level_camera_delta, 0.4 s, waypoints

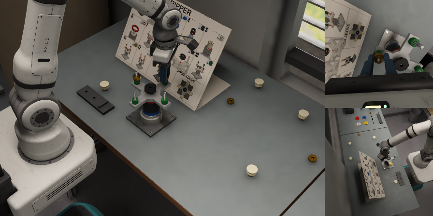R 6 912 1052, -1 100 0, -31 0 -95, 24. Base. Camera 1068, 0 71 70, 100 0 0

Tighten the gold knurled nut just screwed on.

R500500500498604500489 B500500500
